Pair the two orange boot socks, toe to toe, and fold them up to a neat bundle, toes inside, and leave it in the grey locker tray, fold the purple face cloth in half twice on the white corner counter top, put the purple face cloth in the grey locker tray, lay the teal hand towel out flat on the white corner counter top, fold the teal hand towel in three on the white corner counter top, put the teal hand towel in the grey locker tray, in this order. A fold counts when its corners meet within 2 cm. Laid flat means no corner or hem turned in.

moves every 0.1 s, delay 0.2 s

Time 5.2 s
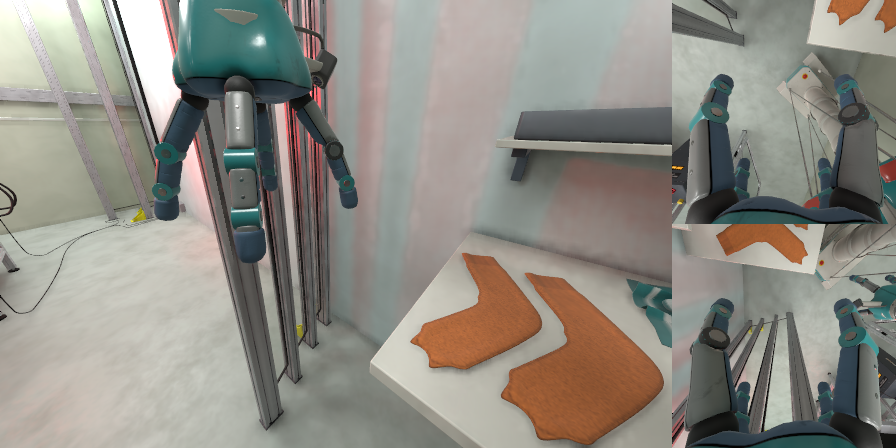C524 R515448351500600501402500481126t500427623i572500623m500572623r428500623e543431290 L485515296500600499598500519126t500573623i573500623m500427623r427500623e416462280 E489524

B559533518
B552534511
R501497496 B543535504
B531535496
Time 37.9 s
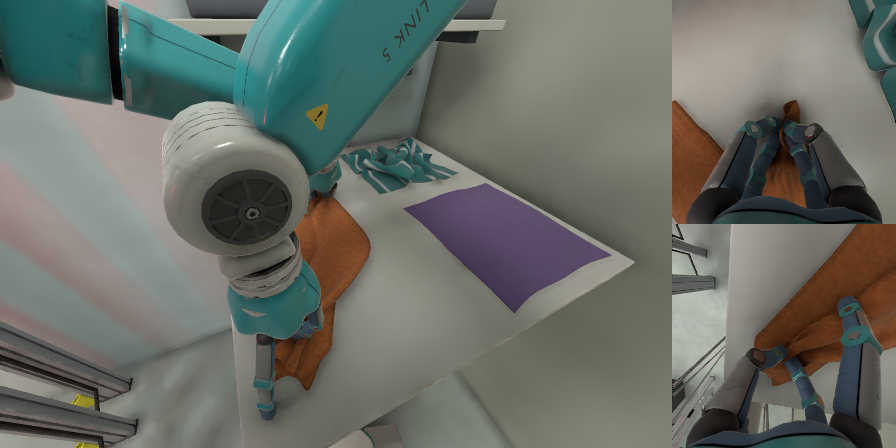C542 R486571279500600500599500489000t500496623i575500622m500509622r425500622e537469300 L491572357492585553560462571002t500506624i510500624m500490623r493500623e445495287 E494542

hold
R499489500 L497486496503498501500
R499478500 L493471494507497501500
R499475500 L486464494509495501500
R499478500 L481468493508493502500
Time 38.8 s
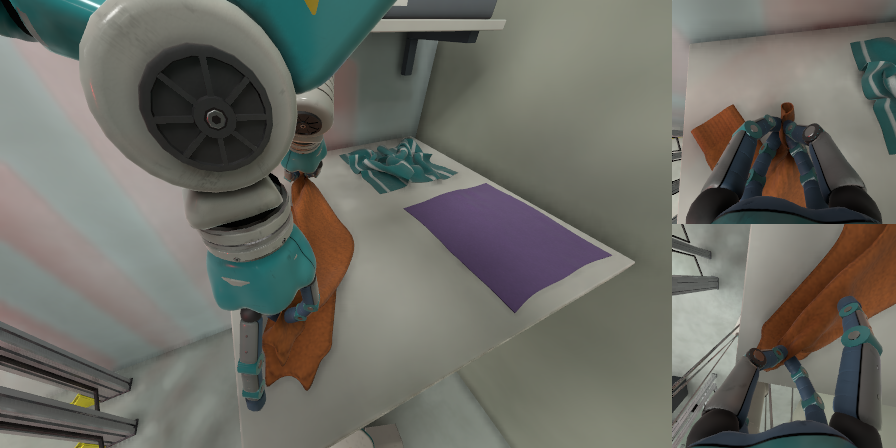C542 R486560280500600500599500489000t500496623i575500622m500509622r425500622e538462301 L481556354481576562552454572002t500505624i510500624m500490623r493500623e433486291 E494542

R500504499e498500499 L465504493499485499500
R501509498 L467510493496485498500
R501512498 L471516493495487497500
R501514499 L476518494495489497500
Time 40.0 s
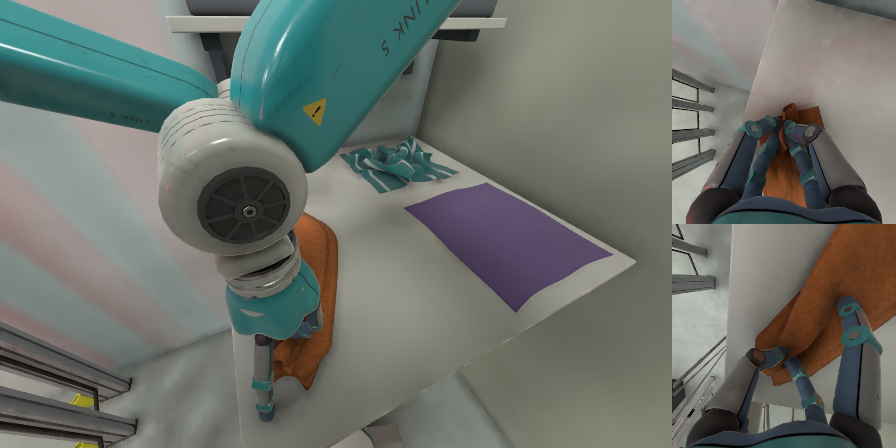C542 R486570279500600500599500489000t500496623i575500622m500509622r425500622e536468299 L454569348467585542518462591002t500505624i510500624m500490623r493500623e419492288 E494542

hold
R502495500 L503494501
R504492501 L505491501e505493503
R505497501 L505496501
R504504501 L503504501
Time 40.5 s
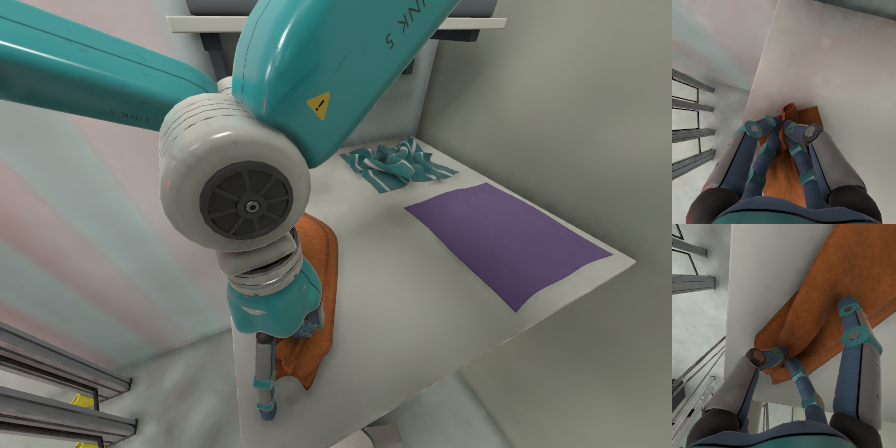C542 R487569279500600500599500489000t500496623i575500622m500509622r425500622e537468300 L454568348467585542518462591002t500505624i510500624m500490623r493500623e419492288 E494542

R502505500 L502505500
hold
hold
hold
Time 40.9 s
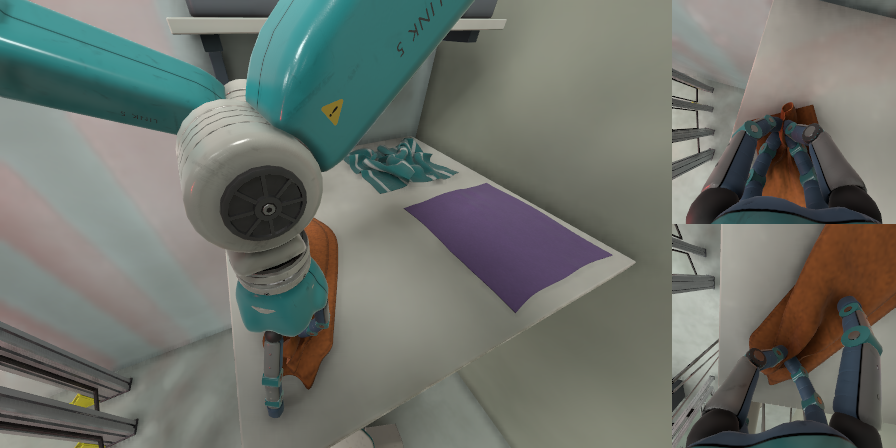C542 R488571280500600500599500489000t500496623i575500622m500509622r425500622e538468300 L455570349467585542518462591002t500505624i510500624m500490623r493500623e421492288 E494542

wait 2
Rt500522482i502500499m500469475r498500499 L499498500t500476481i467500471m500532474r532500472
Rt500503494i510500495m500489491r490500495 L499497501t500495493i486500488m500513490r512500489
Rt500478500i515500491m500516500r485500492 L499497501t500521500i513500498m500487499r484500499
Rt500473500i514500491m500527501 L499497501t500526500i523500499m500477500r474500500
Rt500474501i511500492m500531503r490500493 L498497501t500526500i526500500m500475501r471500501
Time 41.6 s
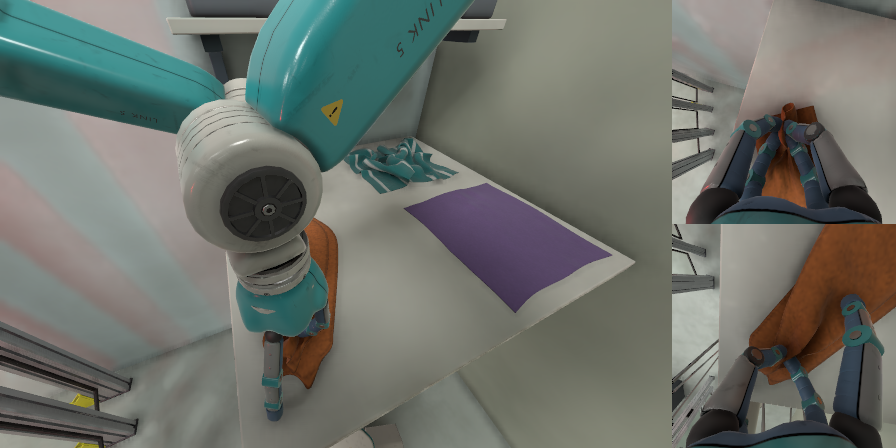C542 R488571280500600500599500489001t500494622i581500619m500508621r419500619e538468300 L455570349467585542518462591004t500507622i511500623m500489622r492500622e421492288 E494542

Rt500484500i508500494m500519501r493500495 L498497501t500514499i517500501m500483501r481500501
Rt500493500m500508500r495500495 L499497501t500505500i506500501m500494501
Rm500503500r497500497 L499498501
Ri501500499r497500497 L499498501
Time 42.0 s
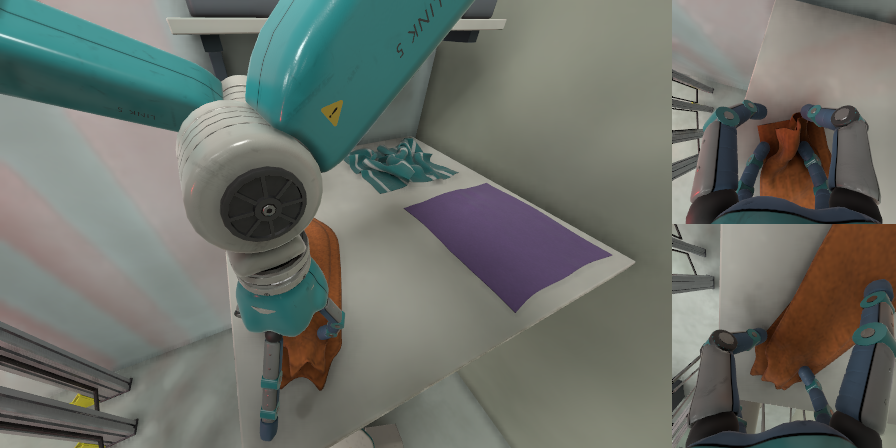C542 R488571280500600500599500489057t500465623i595500610m500535623r407500611e538468300 L455569350467585542518462591055t500534622i534500623m500466623r467500622e420491288 E494542

Rm500502501r498500498 L498498501r497500501
L498497501
Rr498500498 L498497501r498500501
Rr498500498 Lr499500501
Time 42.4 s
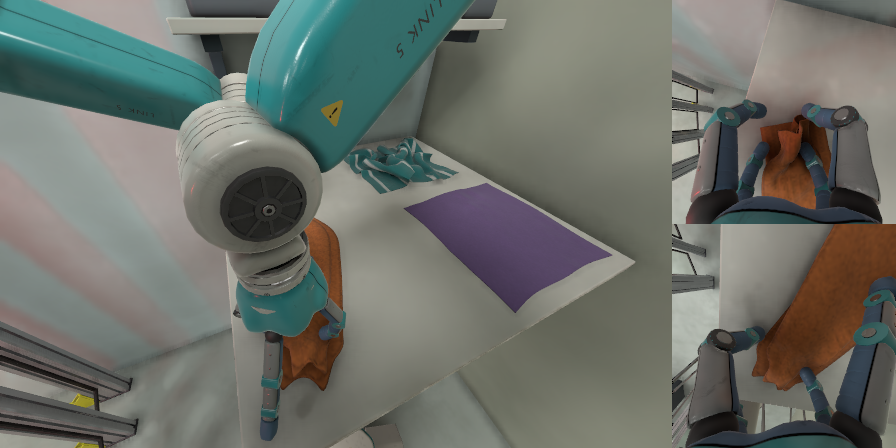C542 R488571280500600500599500489059t500464623i596500609m500537623r408500612e538468300 L454569350467585542518462591055t500534623i534500623m500466623r465500623e420491288 E494542

Rm500500501r498500498 Lr500500501
Rm500499500
Lr501500500
R500497499500501500500r496500497 L500496499r501500500
R500486498500507501500 L498482494r502500500
R500476496501515501500 L496467486
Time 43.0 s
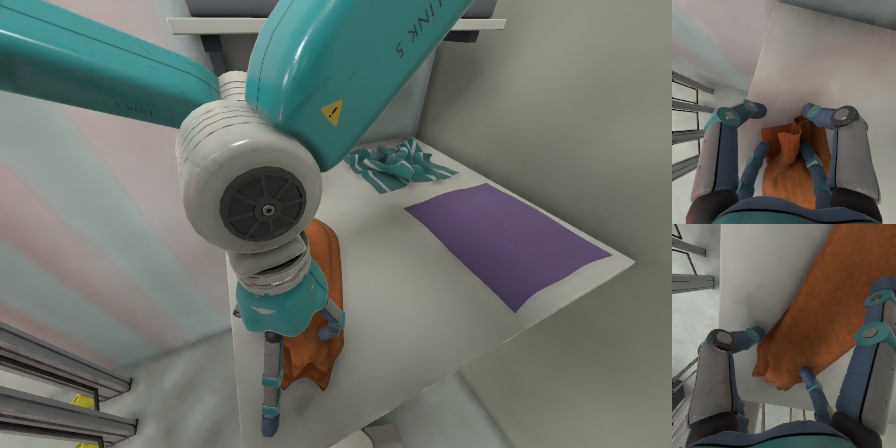C542 R488571280500600500599500489059t500464623i596500608m500536623r410500614e538468300 L454568351467585542518462591055t500534623i534500623m500466623r464500624e420491288 E494542

R500481495502525502500r497500497 L494468471
R499491495503533503500r497500497 L491478458499500499500
R499497495503537503500r497500497e497499499 L487485453494503496500
R499498494503538502500 L483488453487506493500
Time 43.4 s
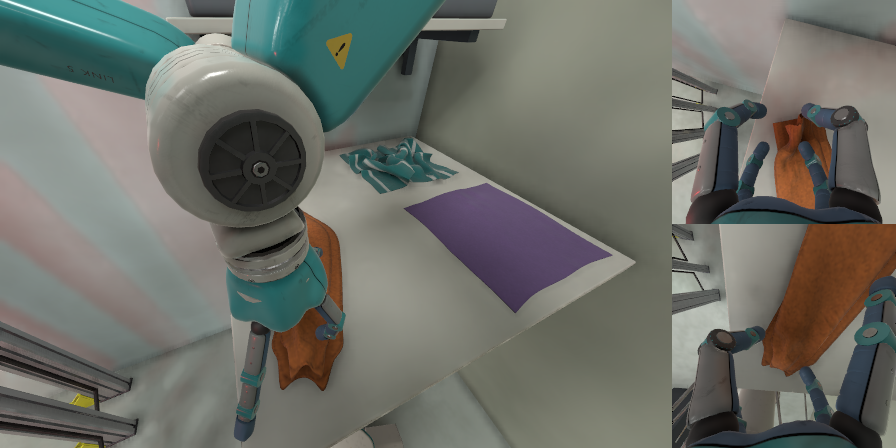C542 R488564279499600502595502468059t500464623i596500608m500536623r407500611e539464301 L452558345467585542518462591055t500534623i534500623m500466623r466500624e412484288 E494542

R499499494503538502500 L478492454481509490500
R499499494503538503500 L476494454476512487500
R499499494503538503500 L475495455474513485500
R500499494503538503500 L476496459476513485500
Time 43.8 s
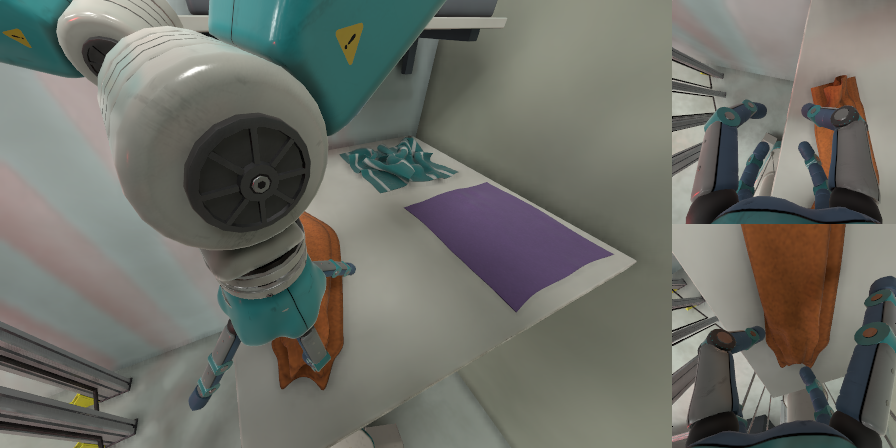C542 R488563277498600508564507423059t500464623i596500608m500536623r407500612e538464300 L445553325478593530523475594055t500534623i534500623m500466623r466500624e394478282 E494542

R500499494503538503500e496506498 L485497474485508490500
R500499494502535503500
R500499496502522501500
R500499498501508500500
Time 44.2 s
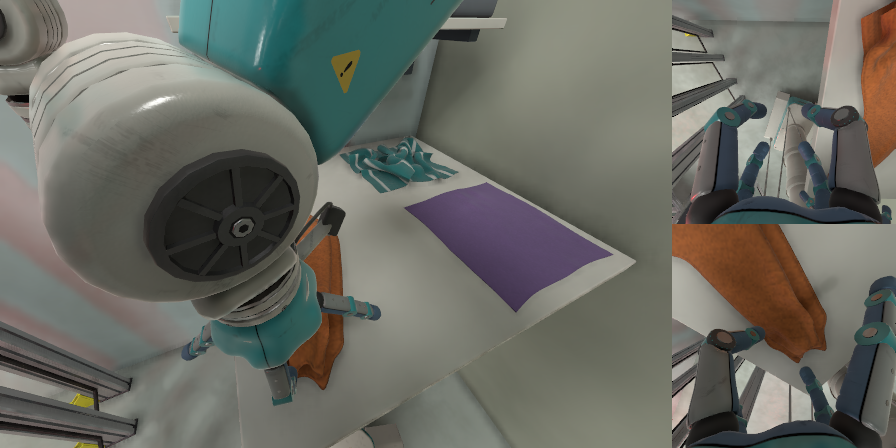C542 R488563275500599513513513402059t500464623i596500608m500536623r407500611e537467300 L437552308499600501536499593055t500534623i534500623m500466623r466500624e379475271 E494542

hold
hold
R509505498506494500500
R516512497511489500500
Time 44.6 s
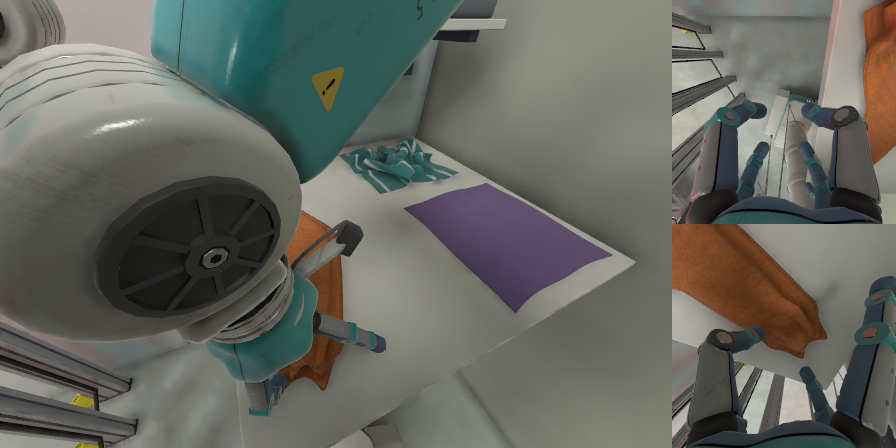C542 R488564274502599514493514401059t500464623i596500608m500536623r407500611e536469299 L437552308500600500536500593055t500534623i534500623m500466623r466500624e379475271 E494542

R515515496509491500500
R510513497505496500500
R505508498
R502503499
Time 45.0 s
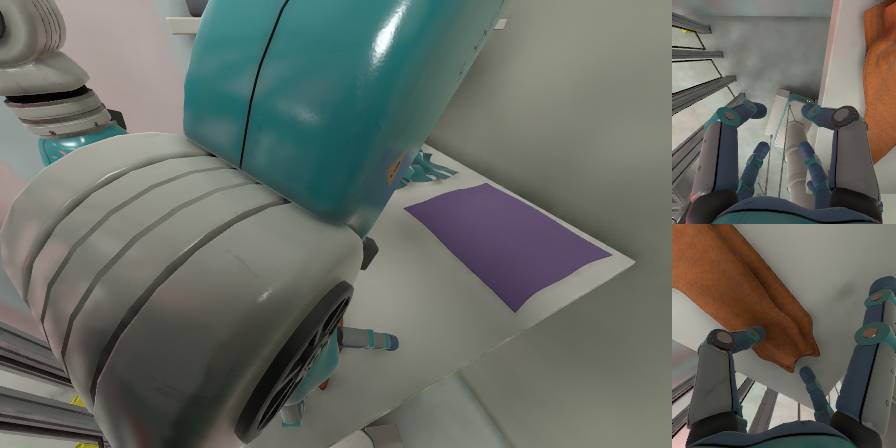C542 R492568273499597525503525403059t500464623i596500608m500536623r407500611e534470298 L437552308500600500536500593055t500534623i534500623m500466623r466500624e379475271 E494542

hold
hold
R501501501t500504500m500498501
R501502502m500497501
Rt500505500m500496501
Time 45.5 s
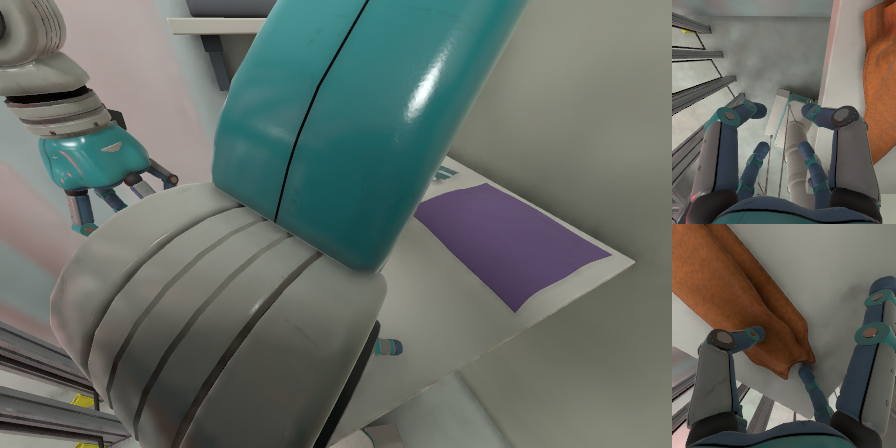C542 R493570273499597526504526403056t500464623i596500608m500534622r407500611e534472298 L437552308500600500536500593055t500534623i534500623m500466623r466500624e379475271 E494542

Rt500505500m500497501
R500501502t500505500m500497501
R500501502t500505500m500497501
R500501502t500505500m500497501
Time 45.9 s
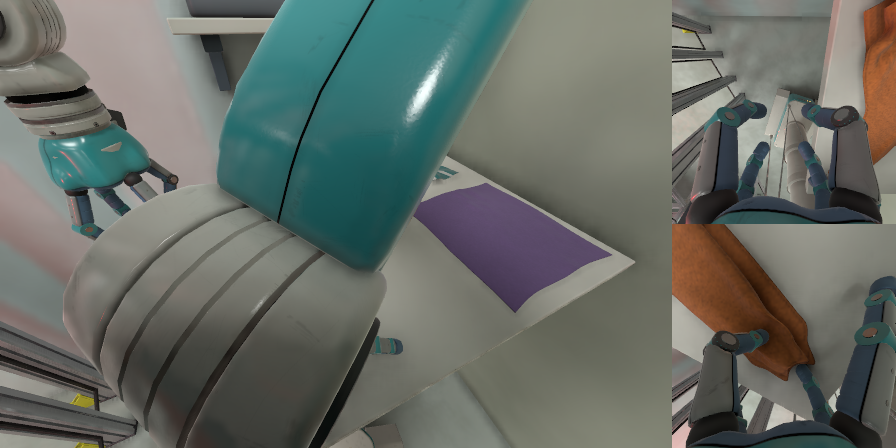C542 R494570273499597526504526403046t500470623i596500608m500528622r407500611e534472298 L437552308500600500536500593055t500534623i534500623m500466623r466500624e379475271 E494542

R500501502t500504500m500497501
Rt500504500m500497501
R500500502t500504500m500498501
R500500502t500504500m500498501
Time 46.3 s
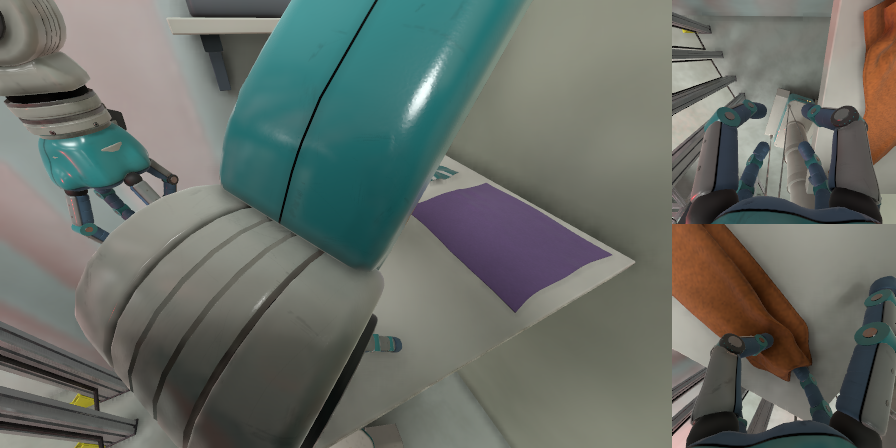C542 R493571274499597526504526403034t500476623i596500608m500523622r407500611e534472298 L437552308500600500536500593055t500534623i534500623m500466623r466500624e379475271 E494542

Rt500504500m500497501
R500500501t500504500m500497501
R500501502t500504500m500497501
Rt500505500m500497501
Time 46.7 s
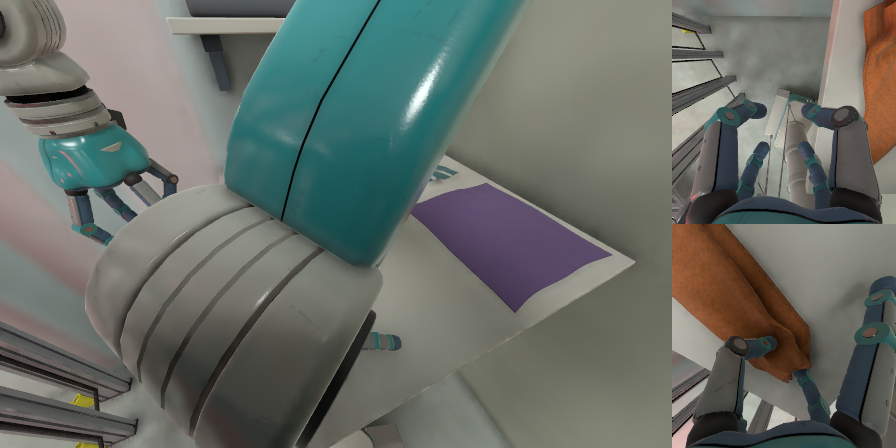C542 R493571275499597526504526404025t500481623i596500608m500519622r407500611e534472298 L437552308500600500536500593055t500534623i534500623m500466623r466500624e379475271 E494542

R500500501t500505500m500497501
R500500501t500505500m500497501
R500500502t500505500m500497501
Rt500505500m500497501
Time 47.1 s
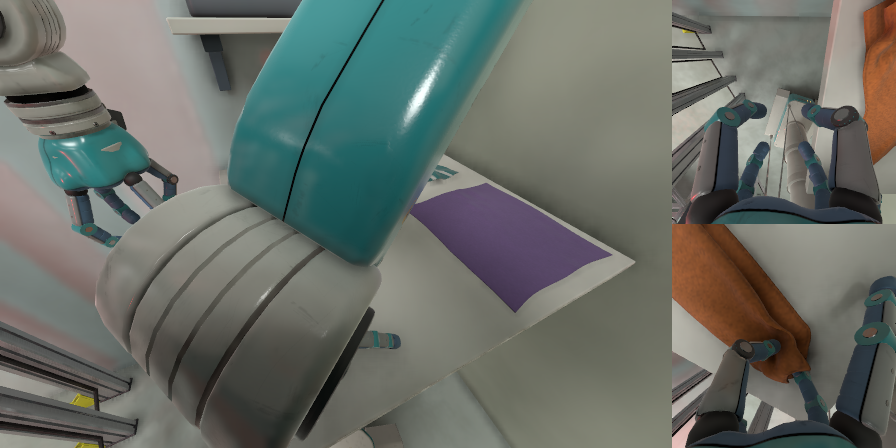C542 R493571275499597526504526404014t500486623i596500608m500513622r407500611e535472298 L437552308500600500536500593055t500534623i534500623m500466623r466500624e379475271 E494542

R500500501t500505500m500497501
Rt500505500m500496501
Rt500506499m500496500
Rt500502499m500495500
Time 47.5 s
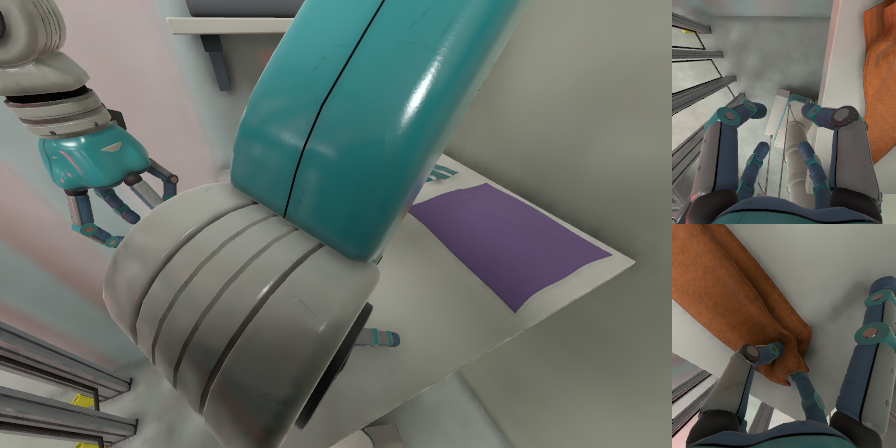C542 R493571276499597526504526404005t500491624i596500608m500509623r407500611e535472299 L437552308500600500536500593055t500534623i534500623m500466623r466500624e379475271 E494542

Rt500508496m500492496
Rt500519488i496500503m500477484r499500499
Rt500528480i495500504m500467471r502500502
Rt500530477i495500504m500464466r505500504
Ri495500504m500465466r505500504
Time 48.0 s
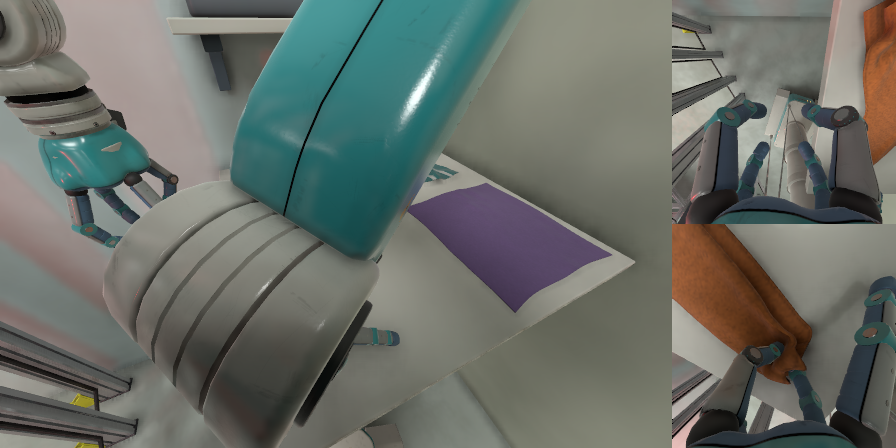C542 R493571276499597526504526404002t500492625i595500609m500506623r407500611e535472299 L437552308500600500536500593055t500534623i534500623m500466623r466500624e379475271 E494542

Ri495500504r505500504
R500498500i494500504r504500503
R499488505497498499500i494500504m500465467
R498477512495495499500i494500504r502500501e510476506
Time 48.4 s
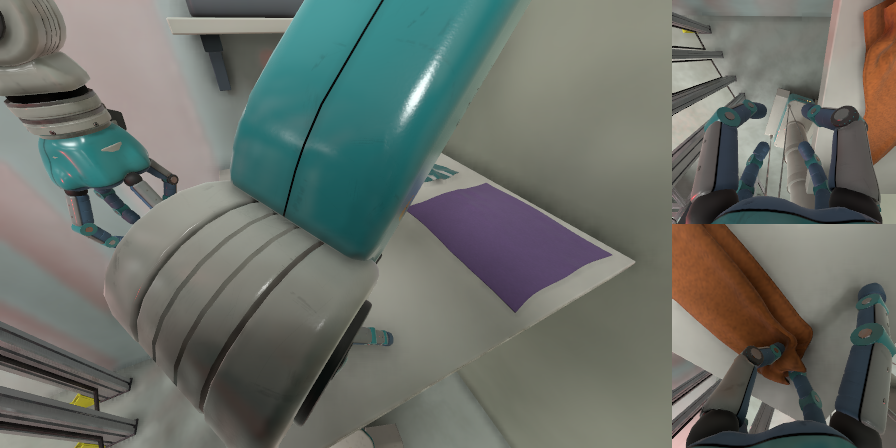C542 R493571276499596526504526404000t500492624i589500614m500506623r412500615e535472299 L437552308500600500536500593055t500534623i534500623m500466623r466500624e379475271 E494542

R497471515494494499500i494500503
R496471514494494499500i494500503
R497481508496496499500i494500503r503500502
Rt500529477i495500503r504500502
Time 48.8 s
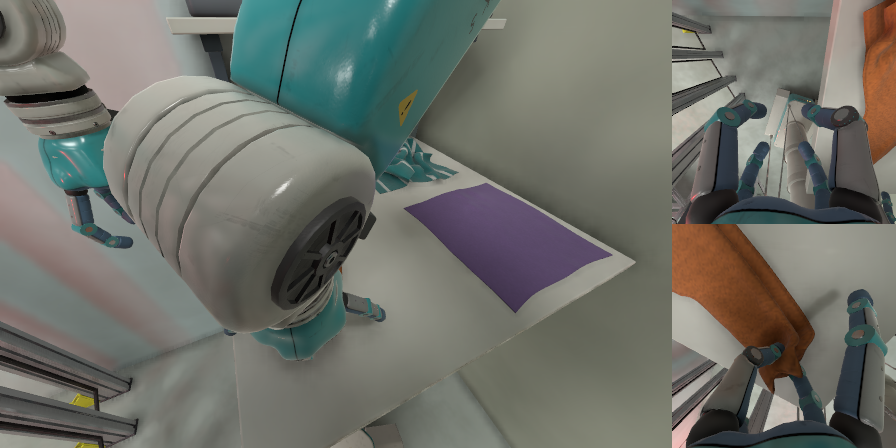C542 R493564280499598520510520403000t500492624i582500618m500506623r416500618e538464301 L437552308500600500536500593055t500534623i534500623m500466623r466500624e379475271 E494542

hold
Ri498500501
Rr503500501
Rr504500502
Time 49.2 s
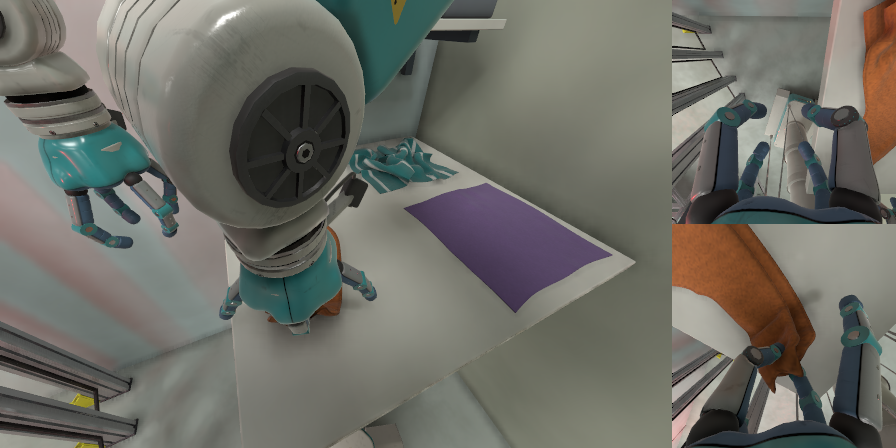C542 R492559282499599517513517402000t500492624i576500622m500506623r420500620e541461301 L437552308500600500536500593055t500534623i534500623m500466623r466500624e379475271 E494542

hold
R501500500r503500501
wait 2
R500498499
hold
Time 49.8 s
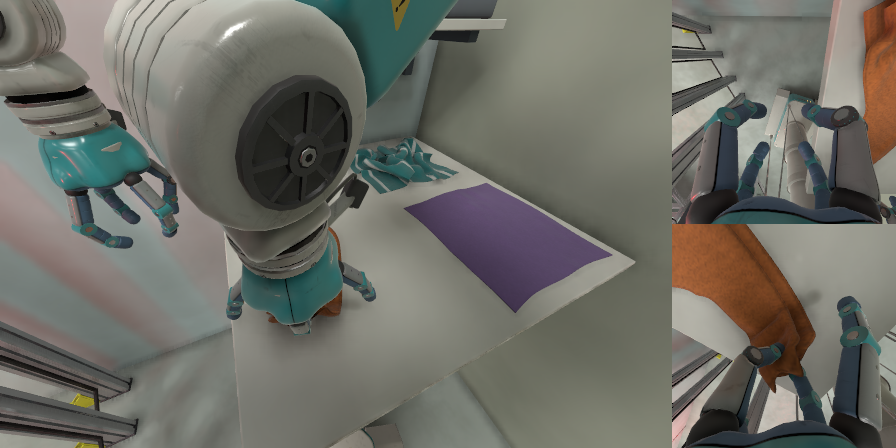C542 R492560282499599517513517402000t500492624i575500622m500506623r425500622e541461301 L437552308500600500536500593055t500534623i534500623m500466623r466500624e379475271 E494542

R498495507
R495488522
R492485534499499500500
R491488538498498499500
R491495538494494498500
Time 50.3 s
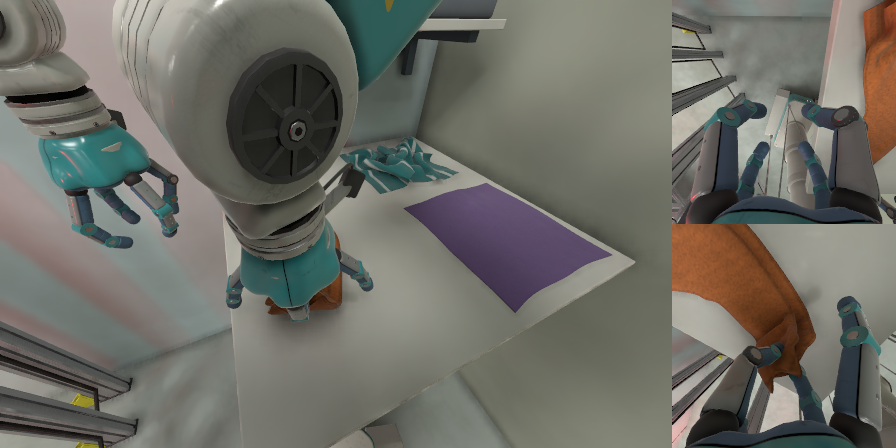C542 R491558287499599517513517402000t500492624i575500622m500506623r425500622e542459302 L437552308500600500536500593055t500534623i534500623m500466623r466500624e379475271 E494542

R491503538489489497500
R491510538485485497500
R491516536484483496500
R493517529487486497500
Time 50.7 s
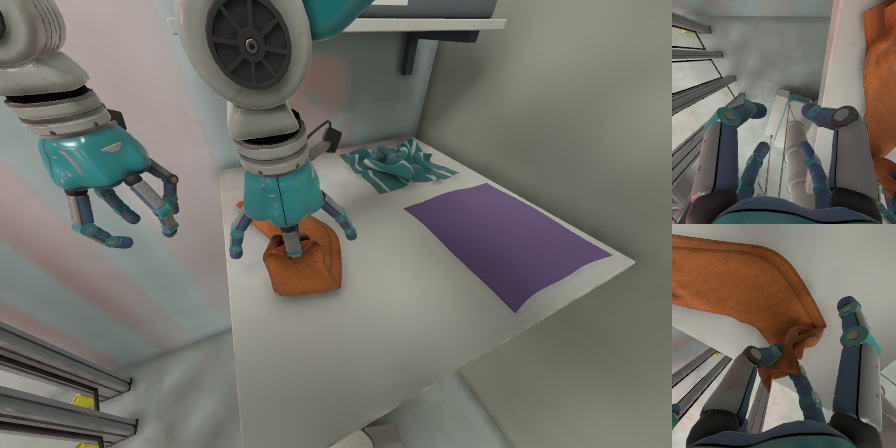C542 R487556303501600508522507403000t500492624i575500622m500506623r425500622e547462304 L437552308500600501536500593055t500534623i534500623m500466623r466500624e379475271 E494542

R495515519
R498513513499498500500
R498513510
R498511507
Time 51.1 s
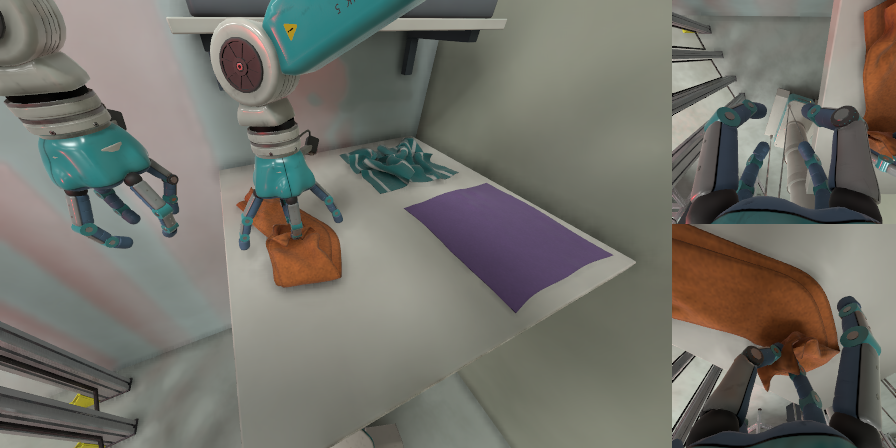C542 R483563315505599490539489409000t500492624i575500622m500506623r425500622e543476302 L437552308500600500536500593055t500534623i534500623m500466623r466500624e379475271 E494542

R499505504
hold
hold
hold
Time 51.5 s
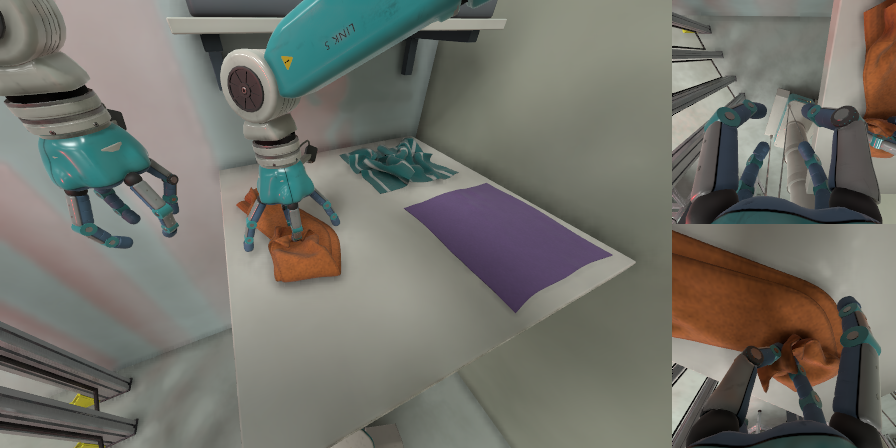C542 R482567319505599490539489409000t500492624i575500622m500506623r425500622e540481300 L437552308500600500536500593055t500534623i534500623m500466623r466500624e379475271 E494542

hold
R500498500m500466468
R499498501t500519485i505500497m500476479r494500498
R499499502t500498496i513500493m500500495r489500494
R499499502t500483499i516500491m500518500r485500491
R499499502t500480500m500522501r486500490
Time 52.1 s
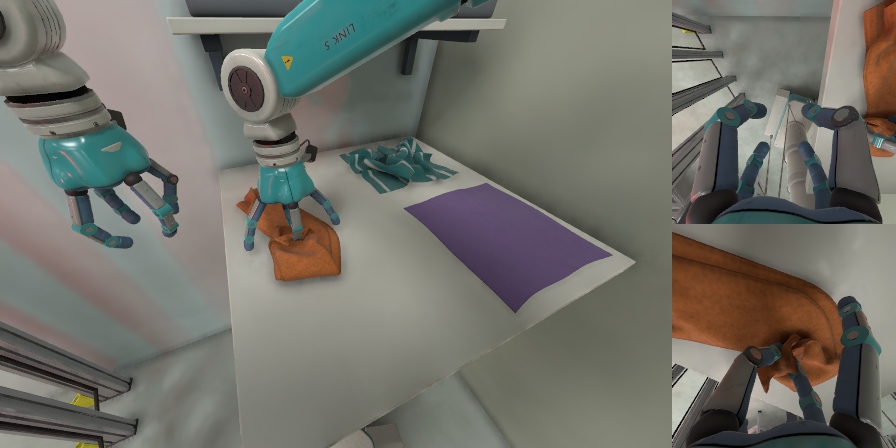C542 R482567319505599490539489409000t500492624i576500622m500506623r423500621e540481300 L437552308500600500536500593055t500534623i534500623m500466623r466500624e379475271 E494542

R499498502t500483501i509500493m500522502r490500492
R498499504502500501500t500493500i506500495m500510501r493500495
R496499506504500502500t500499500
R496500508505500502500
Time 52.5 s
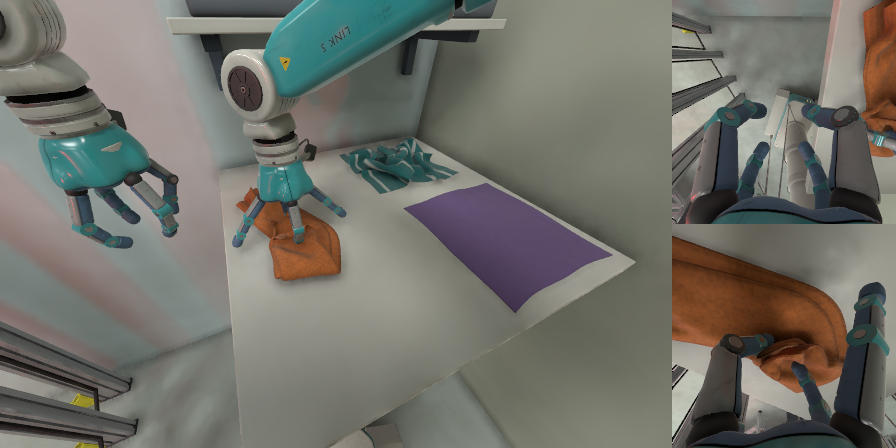C542 R482567321505599490539489409037t500474623i592500612m500524622r408500611e539482299 L437552308500600500536500593055t500534623i534500623m500466623r466500624e379475271 E494542

R496500509505500502500i501500499m500499500
R496502508505500502500
R498505505504500501500
R499507502
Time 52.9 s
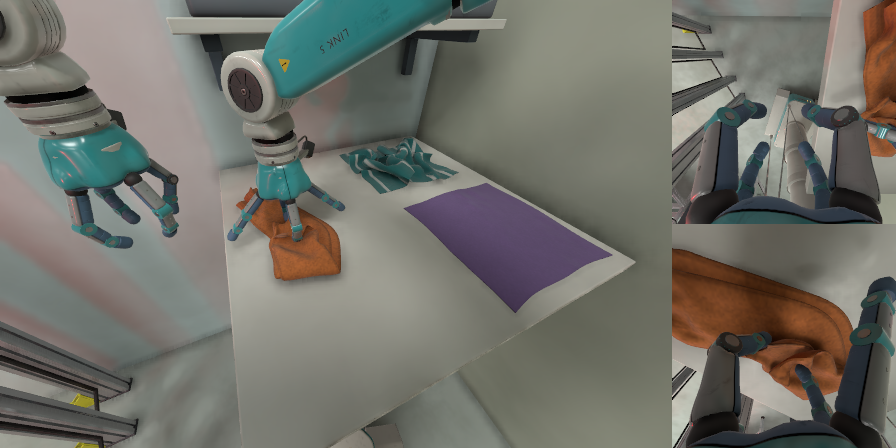C542 R480568324502600497539496408042t500473623i596500609m500528623r404500608e538482299 L437552308500600500536500593055t500534623i534500623m500466623r466500624e379475271 E494542

R500507499
R501505499
Rm500500501
Rm500500502
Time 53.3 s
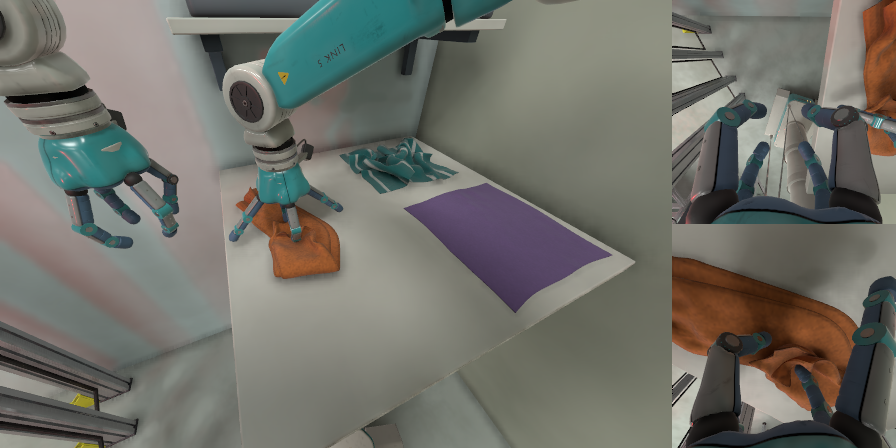C542 R479570326501600500539500408041t500473623i596500609m500527622r404500608e537484298 L437552308500600500536500593055t500534623i534500623m500466623r466500624e379475271 E494542

Rt500501500
R502503498
R513503494m500501502
R526503490
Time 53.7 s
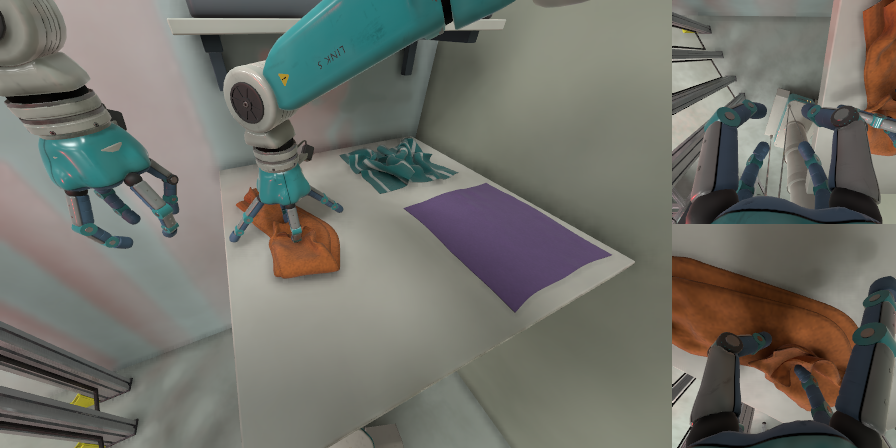C542 R479571326501600500539499408040t500473623i596500609m500526622r404500608e537484298 L437552308500600501536500593055t500534623i534500623m500466623r466500624e379475271 E494542

R534502488501500501500m500505503
R534502487m500507504
R533502486t500500501m500509504
R534502486m500510504
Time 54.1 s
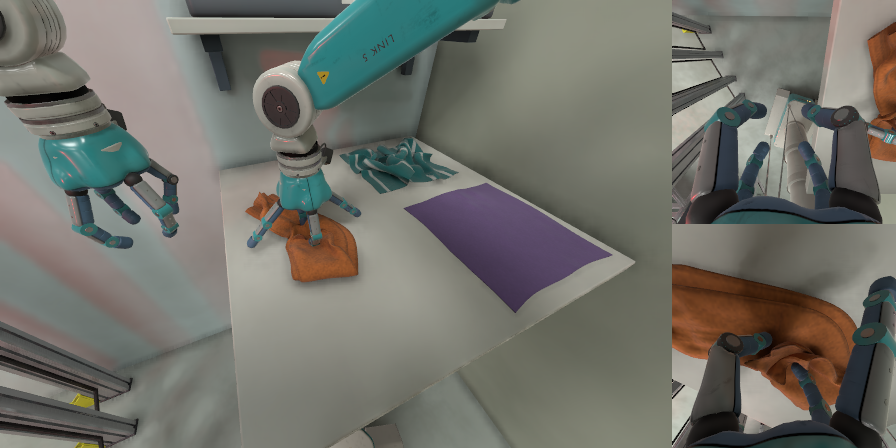C542 R490571322500600500539501408035t500473623i596500609m500521621r404500608e547479303 L437552308500600500536500593055t500534623i534500623m500466623r466500624e379475271 E494542

R535502486m500512504
R535502486m500513504
R534502486m500513504e525488503
R534502486t500500499m500513503e524488502
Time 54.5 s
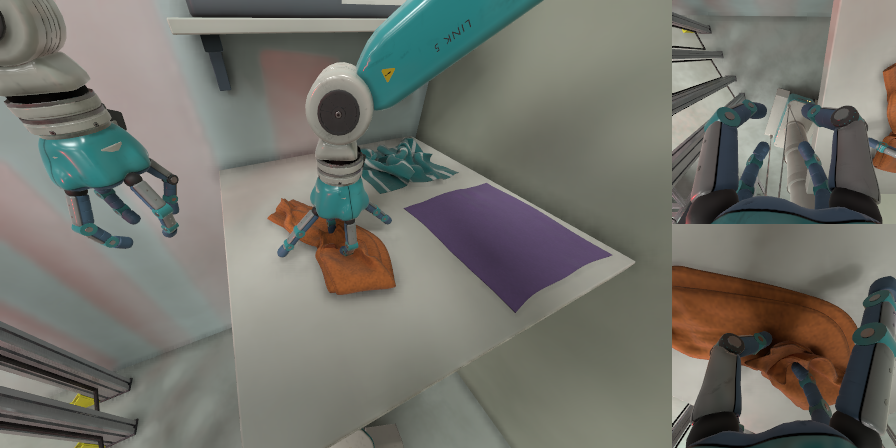C542 R503570317500600500539501408036t500473624i596500609m500522622r404500608e559474306 L437552308500600500536500593055t500534623i534500623m500466623r466500624e379475271 E494542

R534502486m500513503
R532503487
R522503491
hold
